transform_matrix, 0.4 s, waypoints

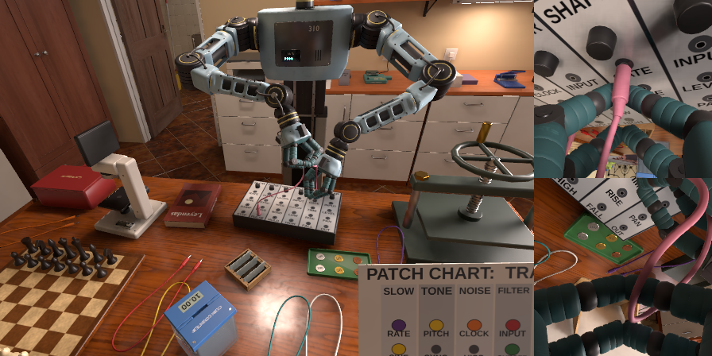R 516 41 966, 41 40 -82, -70 71 0, 0, tips 19 -3 109, 19 6 109, -19 4 110, -19 -5 109. L 474 57 848, 43 -42 -80, 61 79 -10, 0, tips 18 7 129, 19 -8 131, -19 -7 131, -19 6 131. Base. Camera 1206 58 1402, -82 -16 -56, -16 99 -5
right matrix: -0.582 -0.703 0.408 0.516 -0.576 0.711 0.403 0.041 -0.574 0.000 -0.819 0.966; gripper: 0.000; thumb: 0.019 -0.003 0.109; index: 0.019 0.006 0.109; middle: -0.019 0.004 0.110; ring: -0.019 -0.005 0.109
left matrix: -0.671 0.607 0.426 0.474 0.444 0.789 -0.425 0.057 -0.594 -0.096 -0.799 0.848; gripper: 0.000; thumb: 0.018 0.007 0.129; index: 0.019 -0.008 0.131; middle: -0.019 -0.007 0.131; ring: -0.019 0.006 0.131
base: 0.000 0.000 0.000

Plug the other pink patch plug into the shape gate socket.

right matrix: -0.591 -0.693 0.413 0.515 -0.569 0.721 0.395 0.043 -0.572 -0.001 -0.820 0.966; thumb: 0.019 0.011 0.096; index: 0.019 -0.013 0.090; middle: -0.019 -0.016 0.088; ring: -0.019 0.015 0.089
left matrix: -0.588 0.683 0.433 0.466 0.530 0.730 -0.432 0.061 -0.611 -0.024 -0.791 0.863; gripper: 0.026; thumb: 0.018 0.021 0.131; index: 0.019 -0.021 0.131; middle: -0.019 -0.020 0.131; ring: -0.019 0.020 0.132
base: 0.000 0.000 0.001
